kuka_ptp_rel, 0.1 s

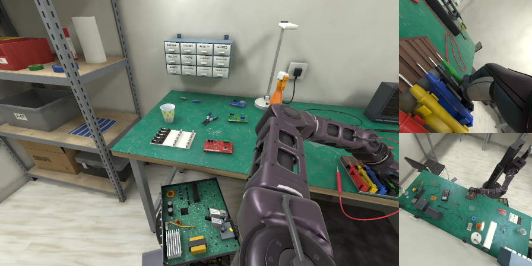R joints 94 69 104 75 -139 -28 38, -176 -662 16, -33 5 -94, -86 -43 28, 0, tips 29 60 80, 18 36 54, 5 34 54, -8 32 50, -18 31 46. Torso joints 458. Base. Head -54 36. Camera 85 -50 449, 49 -66 -57, -81 -59 0

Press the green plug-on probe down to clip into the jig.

PTP_REL {A1 -1.12, A2 0.52, A3 1.36, A4 -0.87, A5 -0.73, A6 -0.05, A7 0.87}
